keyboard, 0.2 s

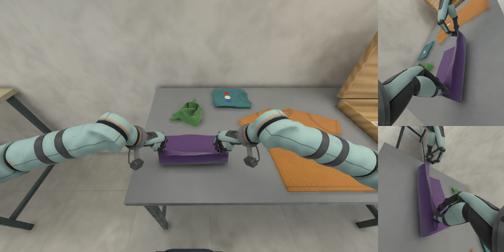R 117 417 276, 0 100 0, -72 0 69, 0, tips 16 40 103, 19 51 104, 3 40 105. L -101 417 271, 0 100 0, -67 0 -74, 0, tips 9 -45 102, 17 -34 102, 3 -53 104. Base. Head 0 35. Camera 506, 0 72 69, 100 0 0

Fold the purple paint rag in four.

R> d2 r5 w13 L> r5 w15
